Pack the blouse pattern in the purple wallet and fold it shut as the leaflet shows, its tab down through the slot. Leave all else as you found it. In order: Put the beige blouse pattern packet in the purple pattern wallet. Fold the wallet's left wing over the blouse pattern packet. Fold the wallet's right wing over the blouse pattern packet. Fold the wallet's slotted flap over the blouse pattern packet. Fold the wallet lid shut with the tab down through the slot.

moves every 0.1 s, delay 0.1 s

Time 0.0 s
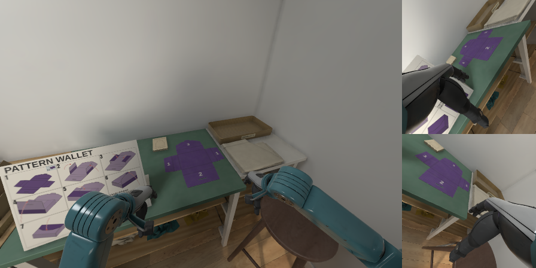C532 R546612326500600500500500600096t515488623i521606624m504606625e604593266 L456611310500600500500500400096t515512623i521394624m504394625e432616244

hold
Rt500499499i500502499
Rt500492497i500509496m500505498
Rt499485492i500518489m500514492
Rt501480487i500521486m500517489
Rt502482486i500516488m500515488
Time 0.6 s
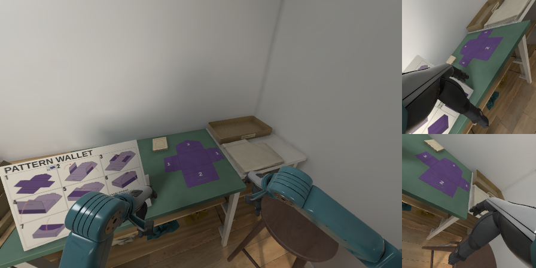C532 R546612326500600500500500600096t515484622i521608623m504609624e604593266 L456611310500600500500500400096t515512623i521394624m504394625e432616244

Rt499490491i500510491m500509492
Rt499496495m500508493
Ri500502497
hold
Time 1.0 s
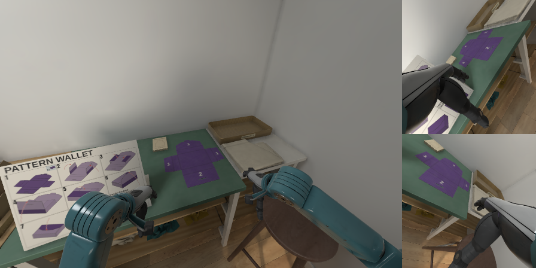C532 R546612326500600500500500600096t515465608i521629608m504627611e604593266 L456611310500600500500500400096t515512623i521394624m504394625e432616244

Lm500502500
Li498500500m500519499
Li496500500m500544485
Li495500500m501556462
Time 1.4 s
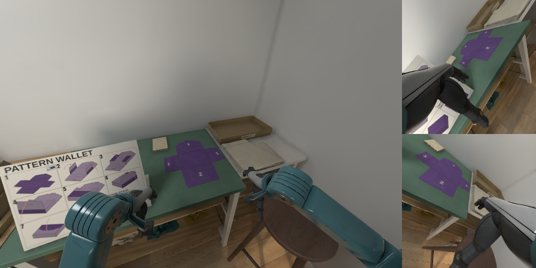C532 R546612326500600500500500600096t515464607i521630607m504630608e604593266 L456611310500600500500500400096t515512623i520394624m504405625e432616244

Li496500500m502543456
Lm502519467
Lm501505486
Lm500501493
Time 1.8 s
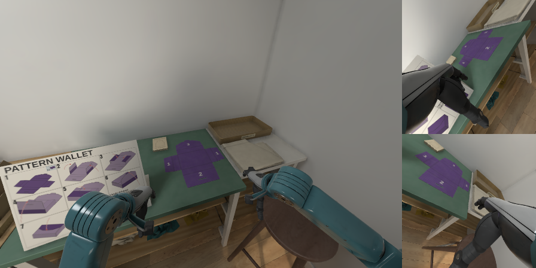C532 R546612326500600500500500600096t515464607i521630607m504630608e604593266 L456611310500600500500500400072t515512623i516395624m506456580e432616244

Lm500500495
B501499503
B504497510
B507494519
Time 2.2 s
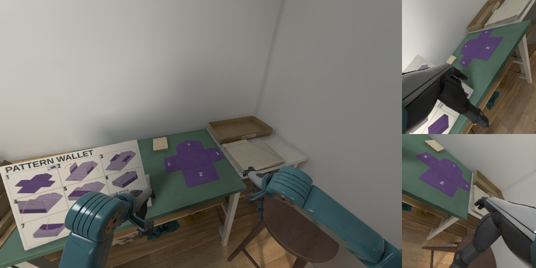C532 R546612326500600500500500600096t515464607i521630607m504630608e604593265 L456611310500600500500500400072t515512623i516395624m506456574e432616244

B511490529
B515487538
B518485547
B521483554
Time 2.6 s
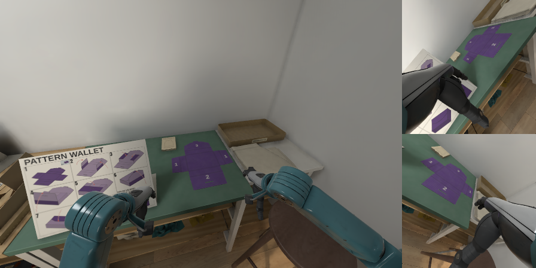C532 R546612326500600500500500600096t515464607i521630607m504630608e603593263 L456611310500600500500500400072t515512623i516395624m506456574e432616244

B524481561
B526480567
B528478572
B530477575
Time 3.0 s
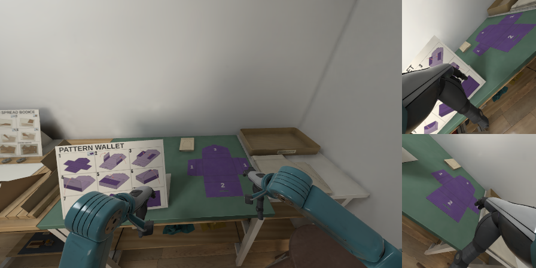C532 R546612326500600500500500600096t515464607i521630607m504630608e603593266 L456611310500600500500500400072t515512623i516395624m506456574e432616244

B531476578
B531476579
B531476579
B531477578
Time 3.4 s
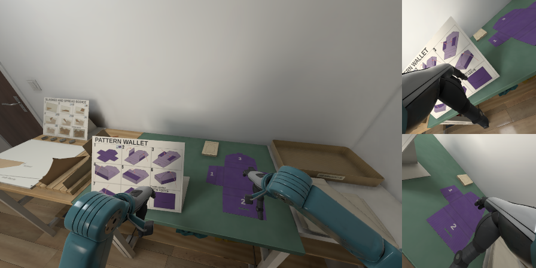C532 R546612326500600500500500600096t515464607i521630607m504630608e603593261 L456611310500600500500500400072t515512623i516395624m506456574e431616244

B530477577
B529478573
B527479568
B525481562
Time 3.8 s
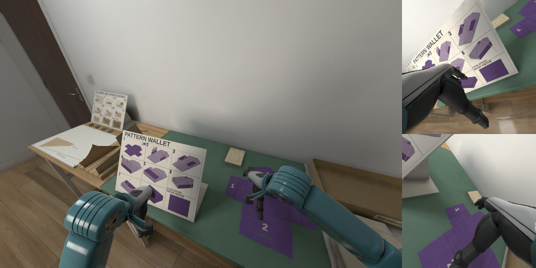C532 R546612326500600500500500600096t515464607i521630607m504630608e603593261 L456611310500600500500500400072t515512623i516395624m506456574e431616244

B522483556
B518485549
B515487541
B512490531
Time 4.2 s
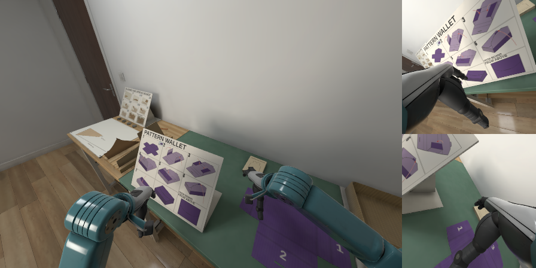C532 R546612326500600500500500600096t515464607i521630607m504630608e603593263 L456611309500600500500500400072t515512623i516395624m506456574e432616244

B508493522
B505496513
hold
hold
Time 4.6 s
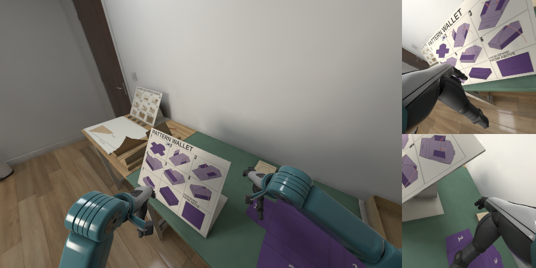C532 R546612326500600500500500600096t515464607i521630607m504630608e603593265 L456611309500600500500500400072t515512623i516395624m506456574e432616244

hold
hold
hold
R511502515501493499500t500504504i500496504m500495504 Lt500496501i500509501
R523503530502486497500t500510508i500490508m500490508 Lt500490501i500515501
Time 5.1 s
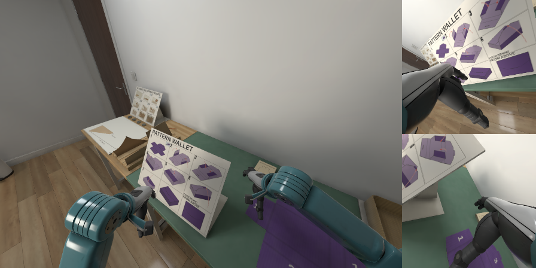C532 R546612326500600500500500600096t515464607i521630607m504630608e603593266 L456611310500600500500500400072t515512623i516395624m506456574e432616244

R529503537502483497500t500507506i500498501m500499500 Lt500489501i500516497
R528503537502483497500t500508505i500495503m500498501 Lt500488500i500513490
R528502537503483497500t500499500i500497503m500497503 Lt500490495i500513483
R528503537503483497500t500499500i500497503m500496504 Lt500488488i501510486
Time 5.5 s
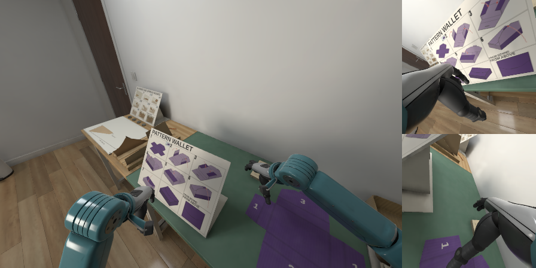C532 R557613340504600502478499597096t515472613i521624611m504626611e610587266 L456611310500600500500500400051t515501624i516414621m506456574e432616244

R528503537503483497500t500499500i500497503m500496504 Lt500488483i500503492
R528503537503484496500t500502501i500497502m500497502 Lt500492488i500501498
R528503536504484496500m500497502 Lt500495493
R528504536503483497500t500503501i500496502 Lt499499501i500502500
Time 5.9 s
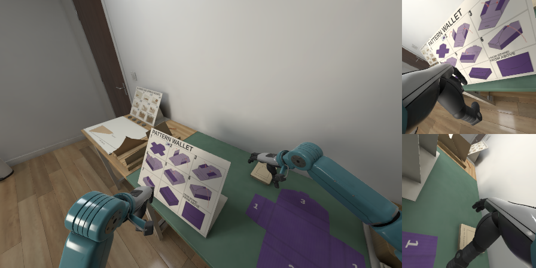C532 R569615356508599507454497589096t515473614i521620615m504621616e611581270 L456611310500600500500500400031t516486609i516422608m506456574e432616244

R528504536503483497500t500511505i500491504m500494502 Lt500496500i501506498m500500498
R527503536503483496500t500501500i500499500m500499500 Lt500500499i500501500m500500501
R526503534503485496500t500505503i500497502m500497501 Lt501496497i501503499m500500499
R525503532503486496500t500495498i500505498m500503499 Lt501500498i500497501m500500501
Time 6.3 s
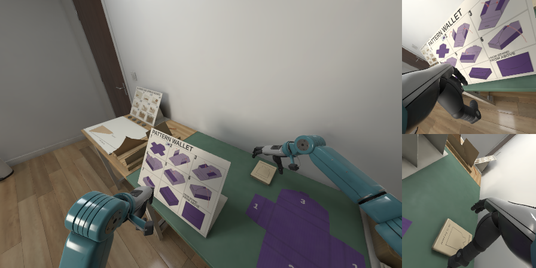C532 R581616371510599513434496575096t515480617i521613618m504616618e606576279 L456611310500600500500500400026t515483608i517427607m506456573e432616244

R518503522502489497500
R508502509 Li499497501
Rm500501500
R501500500
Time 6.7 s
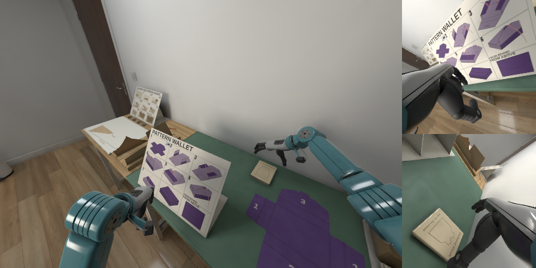C532 R588617381510598517423497563096t515476616i521618617m504619617e598570289 L456611310500600500500500400027t516482606i516424608m506456574e432616244

hold
hold
R500504500e500506500 L500503500e504503499
R501512500e498517500 L500511501e512512498
